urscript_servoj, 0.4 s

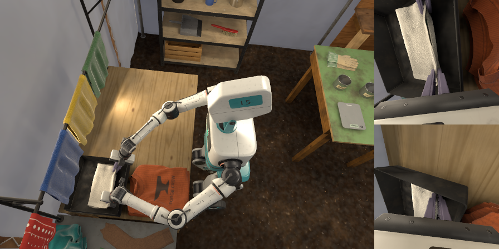R joints 75 -11 -80 37 62 -59 -37, 665 105 836, 41 24 -88, -91 10 -40, 7. L joints 73 36 -76 63 -112 66 -68, 681 287 837, 39 -4 -92, -91 10 -40, 8. Torso joints 338. Base. Camera 327 543 2304, -6 -45 -89, -100 1 6
servoj([1.3159, -0.1886, -1.3929, 0.6494, 1.0737, -1.0347, -0.6470]) # right
rq_move(241) # right
servoj([1.2783, 0.6364, -1.3221, 1.1072, -1.9571, 1.1474, -1.1947]) # left
rq_move(239) # left
set_torso([0.338])
set_base([0.000, 0.000, 0.0000])

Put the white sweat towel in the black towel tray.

servoj([1.3071, -0.1932, -1.3860, 0.6411, 1.0865, -1.0489, -0.6576]) # right
rq_move(242) # right
servoj([1.2767, 0.6299, -1.3261, 1.0942, -1.9452, 1.1673, -1.2041]) # left
rq_move(242) # left
